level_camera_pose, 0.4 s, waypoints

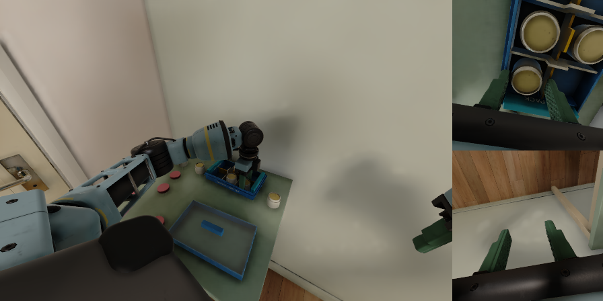R 348 259 114, 6 99 13, -89 0 46, 50. L 78 425 447, 0 100 0, 53 1 85, 52. Base. Head 41 32. Camera 802, 0 53 85, 100 0 0
R587565278506599513411500546050 L520606362500600500553501585052 B500500500 E500500

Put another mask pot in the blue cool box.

R587565279 L520603362500600500552500585051
